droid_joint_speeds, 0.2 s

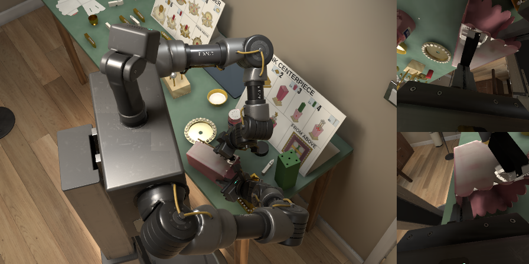R joints 57 -1 -129 72 -8 23 -139, 281 123 46, -47 68 -56, 82 57 0, 2. L joints 80 6 -131 106 -71 6 -32, 297 208 133, -39 38 -84, -66 -75 -4, 3. Torso joints 925. Base. Camera 91 -679 1565, 9 56 -82, 97 -24 -6

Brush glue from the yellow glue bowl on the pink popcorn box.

[0.00, 0.00, 0.00, -0.01, 0.00, 0.01, 0.00, 1.00, 0.00, -0.01, 0.00, -0.02, 0.00, 0.01, -0.01, 1.00, 0.000, 0.000, 0.000, 0.00]
